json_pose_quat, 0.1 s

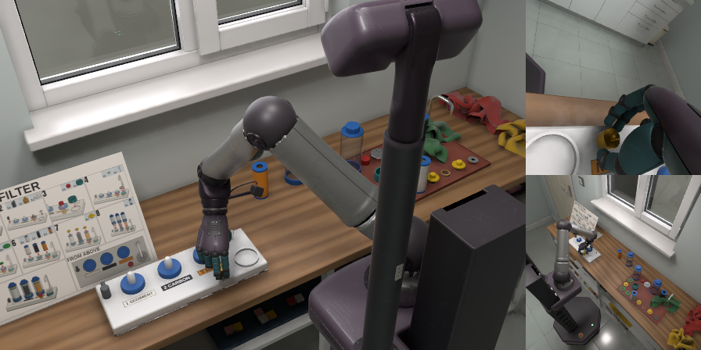R 394 247 857, 0 -1 -100, -85 53 0, 29, tips 15 23 124, 24 68 125, 6 68 125, -10 40 66, -21 39 60. Base. Camera -507 595 1868, 70 -37 -61, -49 -87 -4
{"arm": {"position": [0.394, 0.247, 0.857], "rotation": [0.004, 0.487, -0.873, 0.003], "gripper": 0.029, "thumb": [0.015, 0.023, 0.124], "index": [0.024, 0.068, 0.125], "middle": [0.006, 0.068, 0.125], "ring": [-0.010, 0.040, 0.066], "little": [-0.021, 0.039, 0.060]}, "base": [0.000, 0.000, 0.000]}

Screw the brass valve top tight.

{"arm": {"position": [0.394, 0.248, 0.855], "gripper": 0.023, "thumb": [0.015, 0.026, 0.124], "index": [0.024, 0.063, 0.125], "middle": [0.006, 0.063, 0.125], "little": [-0.021, 0.039, 0.059]}}
